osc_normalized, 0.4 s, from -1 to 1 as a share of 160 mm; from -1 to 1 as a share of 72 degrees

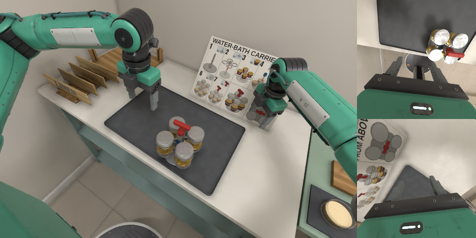R 743 -179 145, 0 0 -100, -71 -70 0, 71. L 487 154 249, -1 0 -100, 1 -100 0, 76. Base. Camera 216 -126 628, 55 30 -77, 54 -84 6

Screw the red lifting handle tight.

done
